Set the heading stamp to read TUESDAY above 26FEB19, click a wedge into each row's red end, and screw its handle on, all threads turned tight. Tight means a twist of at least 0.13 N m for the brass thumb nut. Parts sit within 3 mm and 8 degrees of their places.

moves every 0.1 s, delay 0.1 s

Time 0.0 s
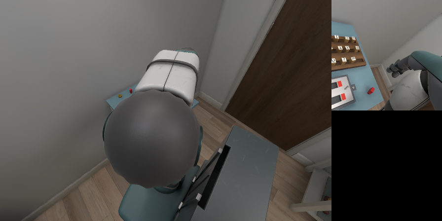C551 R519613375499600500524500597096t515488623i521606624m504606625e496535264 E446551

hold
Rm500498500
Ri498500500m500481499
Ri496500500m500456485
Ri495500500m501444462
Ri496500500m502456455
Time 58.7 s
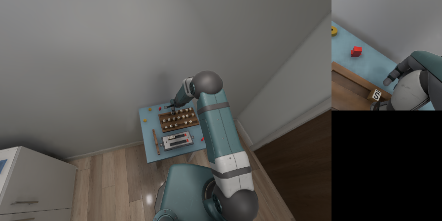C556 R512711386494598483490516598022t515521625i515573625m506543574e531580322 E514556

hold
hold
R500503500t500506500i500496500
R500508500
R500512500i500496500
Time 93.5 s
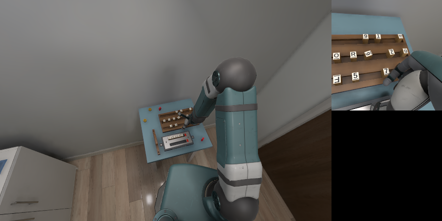C556 R531704351459589481550540577023t515521624i515573625m506544574e543562312 E514556

R511502519482548507500
R509501519482548504500
R508500518482547501500
R506499518483546498500
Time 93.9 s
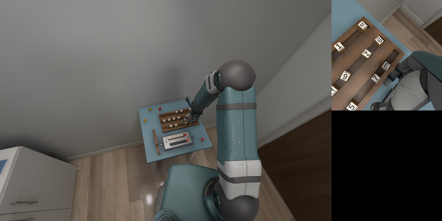C556 R535704360440580495579560515023t515521624i515573625m506544574e545566315 E514556

R505500518483546495500
R504500519483545492500
R503499519483544489500
R502499519484542486500
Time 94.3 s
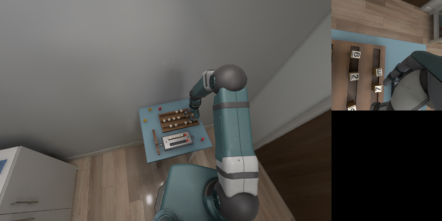C556 R538704369449585513569550448023t515521624i515573625m506544574e545574321 E514556

R501501518485538485500
R501506516488531485500
R501512512491522488500
R501515507495513493500
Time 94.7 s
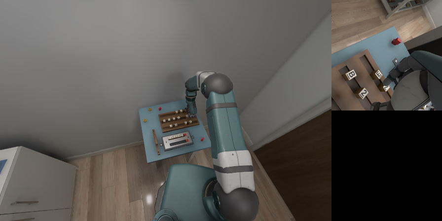C556 R540705377477596515536523410023t515521624i515573625m506544574e543588327 E514556

R501515503498507496500
R501512501
R500507501
hold
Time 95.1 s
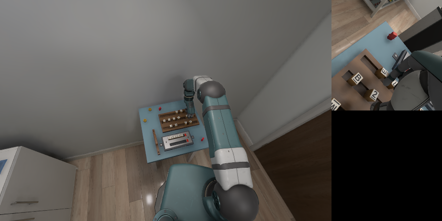C556 R540711378486598512525515404023t515521624i515573625m506544574e542598330 E514556

R500500500
hold
hold
R500504500t500504500i500495500
R500508500
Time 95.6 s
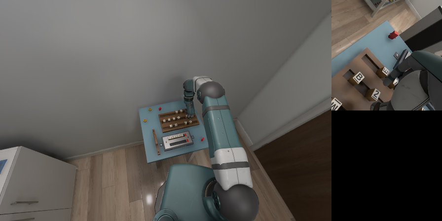C556 R540712379486598512525516405023t515521624i515573625m506544574e542599330 E514556

R500512500t500504500i500495500
R500514500t500503500i500494500
R500510499t500503500i500495500
R500505500t500503500i500494500
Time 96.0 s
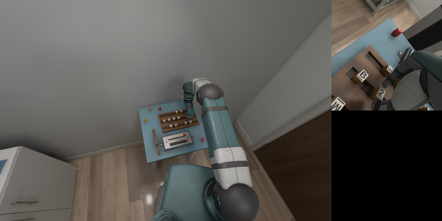C556 R540716379486598512525516405016t515525624i515567626m506544574e542603331 E514556

Rt500503500i500494500
Rt499504500i500494500
Rt500504500i501494500
R500499500t500499500i501497499
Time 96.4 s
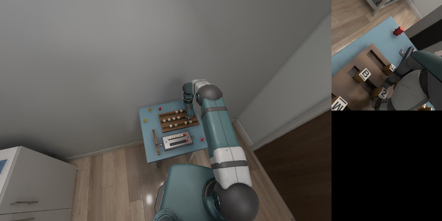C556 R540718379486598512525516405009t515528624i515561626m506544574e542604331 E514556

R500494500t500505498i501492497m500500499
R500488500t501512497i502487495m500500497
R500479499t502518495i503484494
R500473498501498501500m500500497
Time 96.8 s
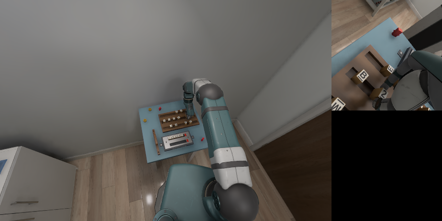C556 R540715379486598513525516405007t515529624i516557625m506544573e542602331 E514556

R498474494502492504500t502517495i502485494m500500497
R496479489505486508500m500500497
R493488481509476512500t502516495m500500497
R491496475511467515500m500500497
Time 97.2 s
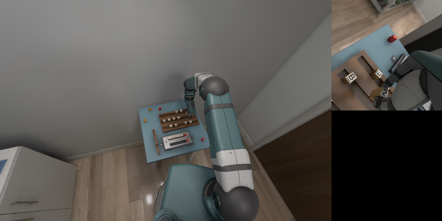C556 R539705376478597515534522409006t515530624i516557625m506544569e542589327 E514556

R488500471513460515500
R487501470515455514500m500500497
R486501469516453512500
R485500469516451509500
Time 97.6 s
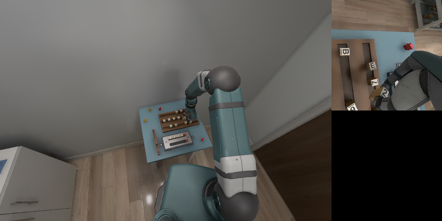C556 R533704365450586512569547446006t515530624i516557625m507544566e542573320 E514556

R484500470516450506500m500501498
R484500471517450504500
R483500471517449501500
R481499470517448498500
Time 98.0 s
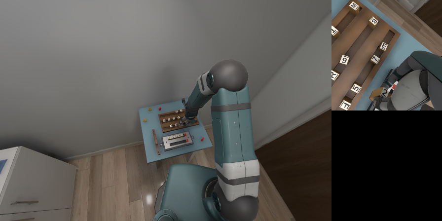C556 R526704351441580491578560516006t515530624i516557625m507545564e540564313 E514556

R480499470518447496500
R479498469519447493500
R478498468520447491500
R478499469519449490500
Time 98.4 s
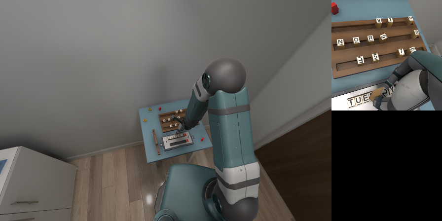C556 R519704337461588473541543580006t515530624i516557625m507545563e534560309 E514556

R480502474517457491500
R484506479513468493500
R490512486508480495500
R494516493504490498500
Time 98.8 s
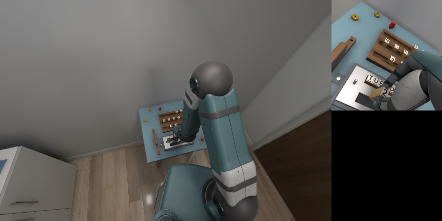C556 R513705327490598481487518598006t515530624i516557625m507545563e526561308 E514556

R497516497
R498514499
R499508500500500500500
R500503500
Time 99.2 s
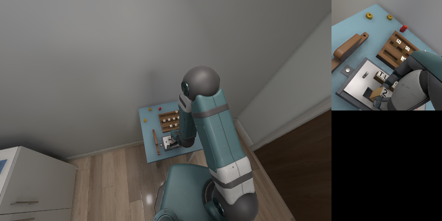C556 R511711325493598483479515597006t515530624i516557625m507545563e522568312 E514556

hold
hold
R500501500503501502500t503516495i503486495m500500499
R500502499507501504500t502515496i502487496
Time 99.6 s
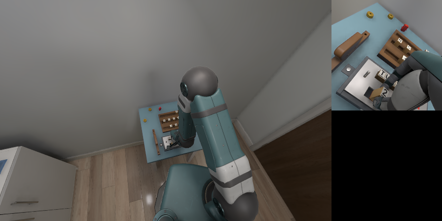C556 R511712325493598484479514597006t515530624i516557625m507545563e522569312 E514556

R501503499509502505500t502514496
R501503499510502505500
R501505499507501504500t501512496
R500508499503501502500i502487495
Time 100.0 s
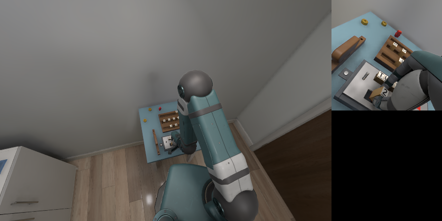C556 R511714325486599497481501598006t516531624i516558626m507545563e521575316 E514556

R499510500501500501500
R499509499t501512497
R498506499500499500500
R497502498500499500500
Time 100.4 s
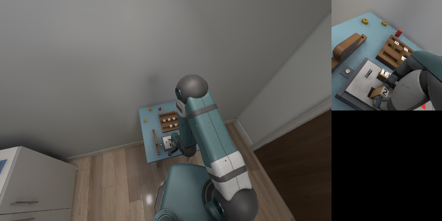C556 R511717325485599499481499598006t516531624i516558625m507545563e520580318 E514556

R497500499500499500500
hold
hold
hold
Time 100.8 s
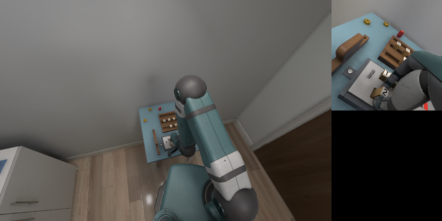C556 R510717325485599498480499598006t516531624i516558625m507545563e519581318 E514556

Rt501506498i501494498
Rt500501500i500499500
Rt500498500i500502500
Rt500496500i500504500
Rt500490500i500512499m500500502
Ri500512499m500497504
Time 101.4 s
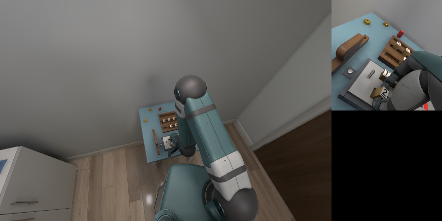C556 R510717325485599498480499598011t516528624i516561626m507545563e519581318 E514556

Rt499496500i499509500m500499505
Ri500503500m500500506
Rt500502500m500500506
R500500500m500500506
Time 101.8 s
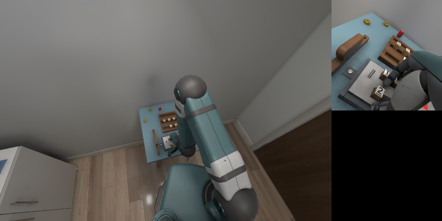C556 R510717325485599498480499598021t515522624i515571625m507544569e519581318 E514556

R500499500i499500500
R500498500
R500495500m499500501
R500489499
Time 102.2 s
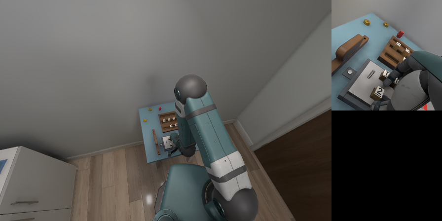C556 R510717325485599498480499598020t515523624i515571625m507544573e519580318 E514556

R501482503500500499500
R502476508500499498500m500500501
R505475520500498495500
R509479535499497492500
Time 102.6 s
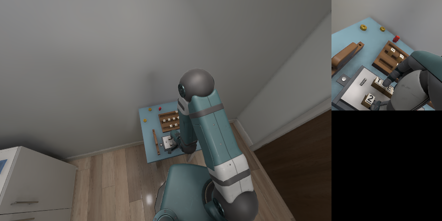C556 R510709327487599498478499598020t515523624i515571625m506543574e521572314 E514556

R512486550498495490500
R515493560498493488500
R517498565498491487500
R517500566497490487500
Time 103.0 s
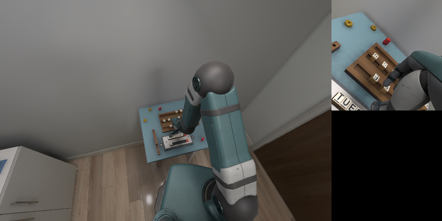C556 R516704349503600495471505595020t515523624i515571625m506543574e530563310 E514556

R516504559497490489500
R514509548498491491500
R510513534499493494500
R506515519499496497500
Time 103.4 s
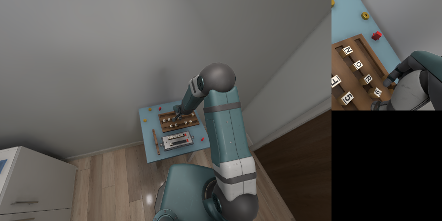C556 R522706372519598493459515590020t515523624i515571625m506543574e534568316 E514556

R503514508
R501510502
R500506500
R500502500
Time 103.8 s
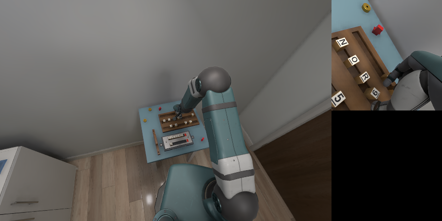C556 R524711375521597492457516589020t515523624i515571625m506543574e535574320 E514556

hold
R500500499500500500500
hold
R500502500t500504500i501496500
R500505500
R500510500t500504500i500496500
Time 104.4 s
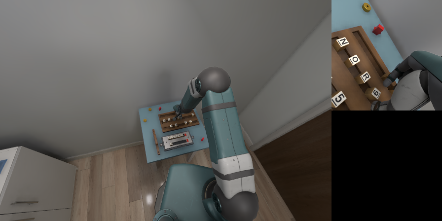C556 R524712375521597492457516589019t515523624i515571625m506543574e535575320 E514556

R500514500t500504500i500496500
R500512500t500504500i500496500
R500507500i500496500
R500503500t500504500i500496500
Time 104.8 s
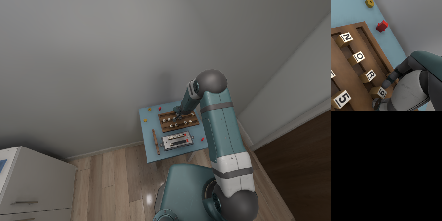C556 R524717375521597492457516589011t516529624i515566625m506543574e534579322 E514556

R500501500i500496500
Rt499503500i500496500
Rt499504500i500496500
R500496500i500495500
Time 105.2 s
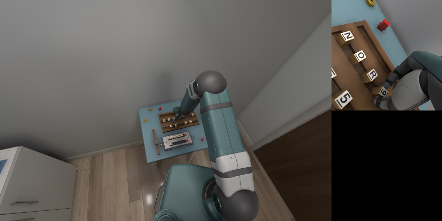C556 R524718375521597492457516589005t516532624i516562625m506543574e534580323 E514556

R500491500t500502499i500497499
R500483500t501508497i501491497m500500497
R500476499t502515495i503485494
R500473496498504502500t502516494i503485494m500500497
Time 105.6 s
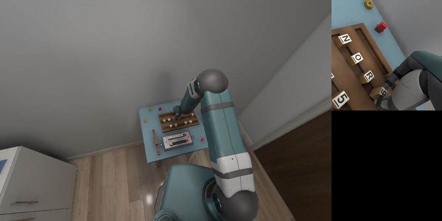C556 R523714375521597493457516589004t515533624i516560625m506544574e535577321 E514556

R500476490495511505500t502516495i503485494m500500497
R500484482490520508500m500500497
R499492474486529511500m500500497
R499498467483537512500m500500497
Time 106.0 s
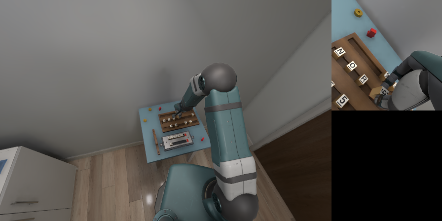C556 R523704371512598483471520593002t515535624i517559625m506544570e536568316 E514556

R499501462482542511500
R499501459481544509500m500500497
R498501458482545506500
R497502457482545504500m500500497
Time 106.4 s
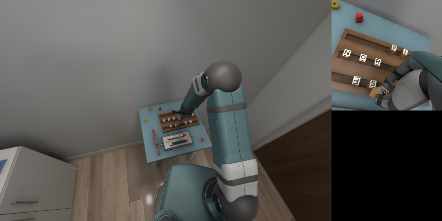C556 R521704354479590461521543588002t515535624i517559625m506544567e536564313 E514556

R497501456483545501500
R497501458484542498500
R497502461486537495500t503515495m500501498
R497505469489528495500
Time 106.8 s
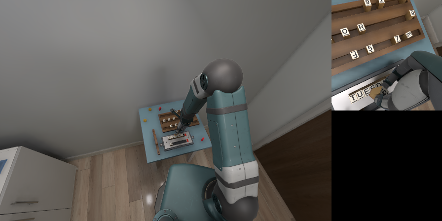C556 R519704336451579464565561545002t515535624i517559625m506544564e534561310 E514556

R498510479492519495500
R498515488495511497500
R499517495
R500515499
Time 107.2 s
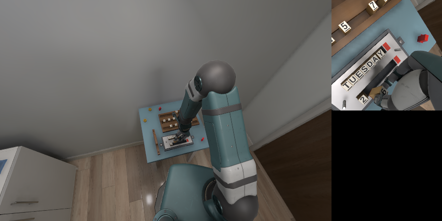C556 R517708326446579470579560515002t516535624i517559625m506545563e530564311 E514556

R500510500
R500505500
hold
hold
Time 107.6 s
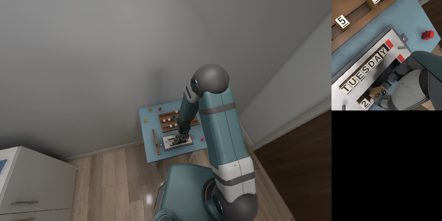C556 R517713326446579470579560514002t516535624i517559625m506545563e529568314 E514556

R500500500
hold
Rt502512496i501487496
R500501500500501500500t502510497i501489497
R499502500499502499500t501509498i500491497
R499502500499502499500t501507498i501492497
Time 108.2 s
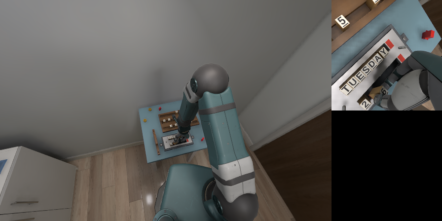C556 R517713326446579471579560513003t517535624i516559626m506545563e529568314 E514556

R499503500
R499506500500501500500t500506498i501493498
R499508500
R497507499500499500500i501494498
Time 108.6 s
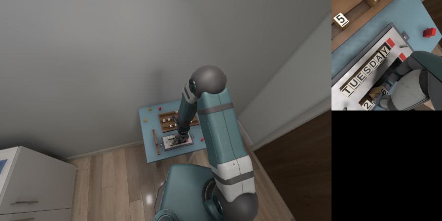C556 R517715326446579471580559511003t517534624i516560625m506545563e529569315 E514556

R495505498
R495502498500498500500t500505499m500500501
R496500499
hold
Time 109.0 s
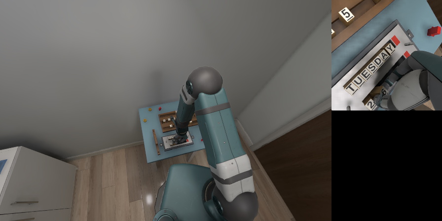C556 R515717325446579470580559513004t516534624i516560625m506545563e527571316 E514556

hold
hold
Rm500500501
Rt500504499i500496499
R498500499500499500500t500501500i500499500m500500499
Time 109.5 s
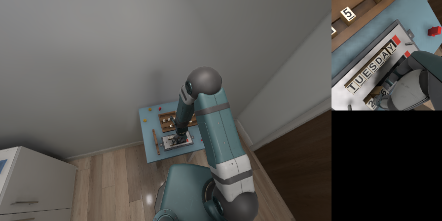C556 R514717325447579470580559513004t516533624i516560625m506545564e526571316 E514556

R497499499t500498500i500501500m500500499
R496498499500499500500t500496500i500503500
R497498500500499500500t500493500i500506500m500500501
R498497500500499500500t500488500i500512500m500499505
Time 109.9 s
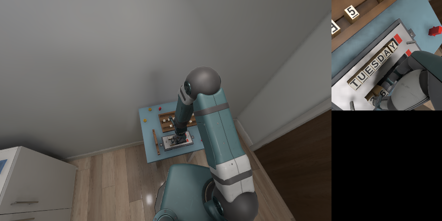C556 R513716325447579469579559514009t516530625i515563625m506545563e525571315 E514556

R499494500500499500500m500499504
R499487500t500495500i500506500m500498508
R500480501500497500500i500501500m500500506
R500476503499492501500m500500506
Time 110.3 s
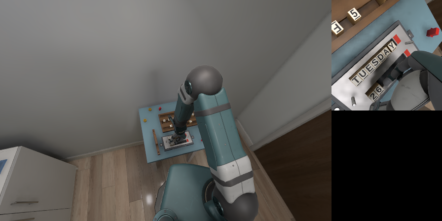C556 R512712325447579468579559516023t516520625i515573625m506543569e525568313 E514556

R499478507497484502500t499500500
R498486511495473504500t499500500
R497494514494464506500
R497499516493458508500
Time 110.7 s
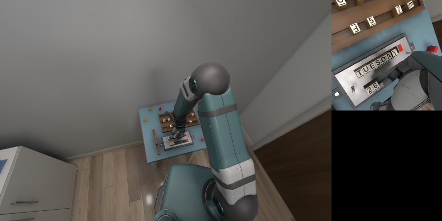C556 R512704328456575450569564535022t515521625i515573625m506543574e527563310 E514556

R496501516493454509500
R495502515492451510500
R494502514492450511500
R494501514491450511500
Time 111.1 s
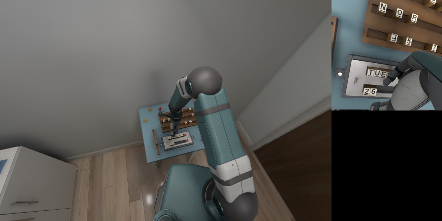C556 R511704333492563423524576560022t515521625i515573625m506543574e526570314 E514556

R494501513491450512500
R494501511490450513500
R494501510490450514500
R495500509490450514500
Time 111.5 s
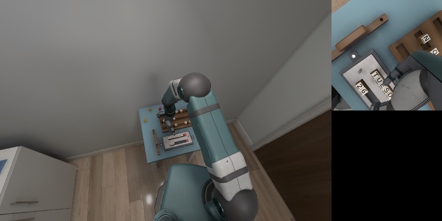C556 R510704338539555427468583546022t515521625i515573625m506543574e521578318 E514556

R496499508489450515500
R497499508488451515500
R497499508488452516500
R498499507488452516500
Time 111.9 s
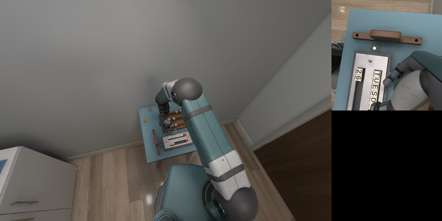C556 R509704343570558459434575494022t515521625i515573625m506543574e516584319 E514556

R499499507487453517500
R500498507486454517500
R501498509486455518500
R502498509486457519500
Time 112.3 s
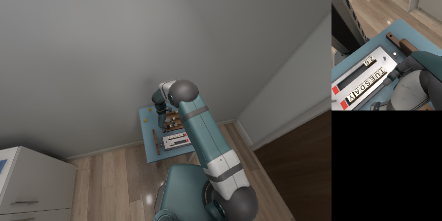C556 R509704348569572496442552437022t515521625i515573625m506543574e514586318 E514556

R502497509486458519500
R502497510485459520500
R502499511485461520500
R502501511486464520500
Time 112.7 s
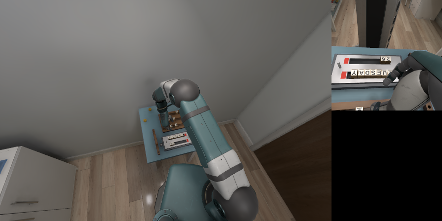C556 R509704353541590513482522404022t515521625i515573625m506543574e515586319 E514556

R502504510488469518500
R502511507491476514500
R501516505494484510500
R499516503497492505500
